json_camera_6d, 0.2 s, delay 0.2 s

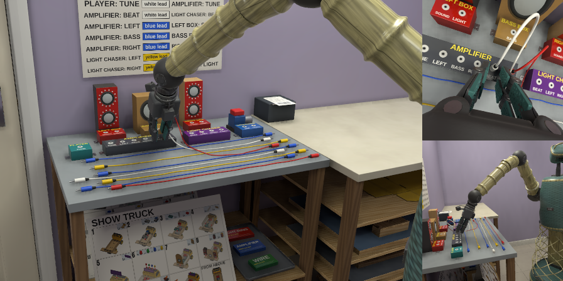R -160 -28 1369, -20 67 71, 91 -14 40, 24. Base. Camera 503, 3 -94 -34
{"arm": {"position": [-0.160, -0.028, 1.369], "rotation": [-0.369, -0.726, 0.580, 0.907, -0.144, 0.396], "gripper": 0.024}, "base": [0.000, 0.000, 0.000]}

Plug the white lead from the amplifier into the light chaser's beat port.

{"arm": {"position": [-0.153, -0.056, 1.339], "rotation": [-0.406, -0.702, 0.586, 0.895, -0.175, 0.410], "gripper": 0.024}, "base": [0.000, 0.000, 0.000]}
